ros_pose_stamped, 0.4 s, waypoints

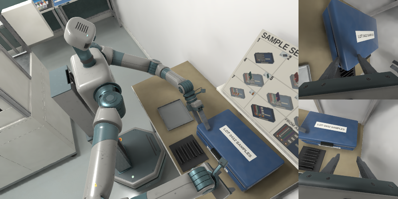R 375 -683 219, 50 -2 -87, 6 -100 5, 69. L 497 -365 102, 4 -71 -71, 4 -71 71, 74. Base. Camera 135 -803 1078, 12 63 -77, 90 -40 -18
right_pose: {position: {x: 0.3750, y: -0.6827, z: 0.2190}, orientation: {x: 0.966, y: 0.034, z: 0.257, w: 0.018}}
right_gripper: {position: 0.0694}
left_pose: {position: {x: 0.4967, y: -0.3653, z: 0.1016}, orientation: {x: 0.923, y: 0.028, z: 0.010, w: 0.383}}
left_gripper: {position: 0.0740}
base: {forward: 0.0000, left: 0.0000, turn_left: 0.000}

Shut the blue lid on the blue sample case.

right_pose: {position: {x: 0.3747, y: -0.6828, z: 0.2187}, orientation: {x: 0.966, y: 0.034, z: 0.257, w: 0.018}}
left_pose: {position: {x: 0.4970, y: -0.3657, z: 0.0992}, orientation: {x: 0.942, y: 0.027, z: 0.011, w: 0.335}}
left_gripper: {position: 0.0737}
base: {forward: 0.0000, left: 0.0001, turn_left: 0.000}
